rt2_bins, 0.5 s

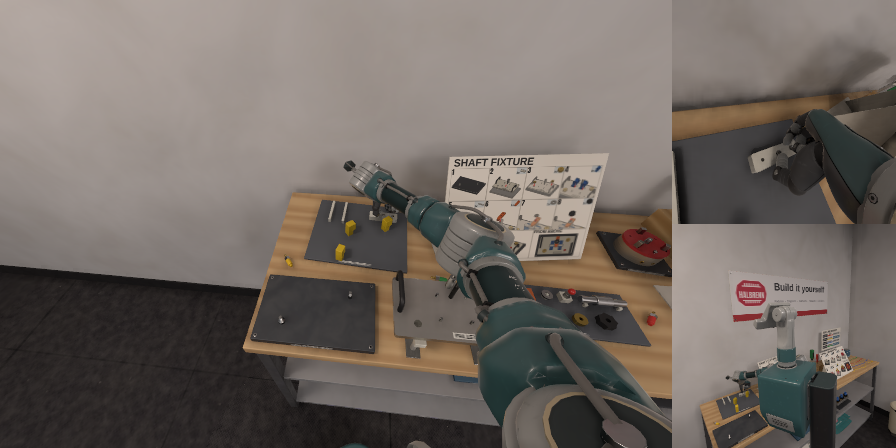R 668 -394 34, 0 0 -100, 24 -97 0, 6, tips 17 32 106, 18 62 108, 6 44 74, -10 40 66, -21 39 59. Base. Head -20 47. Camera 130 -32 663, 64 -23 -73, -34 -94 0

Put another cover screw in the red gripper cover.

0 128 128 117 128 128 128 240 128 128 128 128 128 128 128 128 128 128 128 128 128 128 128 128 128 128 128 128
